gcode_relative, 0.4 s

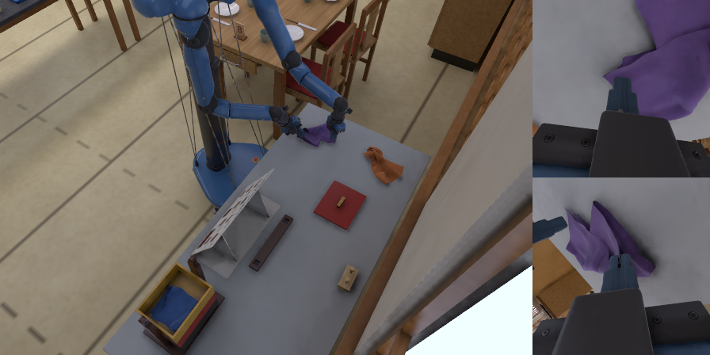R 452 51 52, 46 45 -77, -54 -54 -64, 2. L 592 135 35, 0 0 -100, -88 48 0, 0. Base. Camera 1024 -1156 1531, -32 48 -82, 84 55 0

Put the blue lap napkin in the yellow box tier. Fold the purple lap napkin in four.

T1 G91 G1 X0.0 Y0.0 Z0.0 A0.0 B0.0 C0.0 S0.0
T2 G91 G1 X0.7 Y-0.5 Z0.1 A0.5 B0.0 C-0.5 S10.0
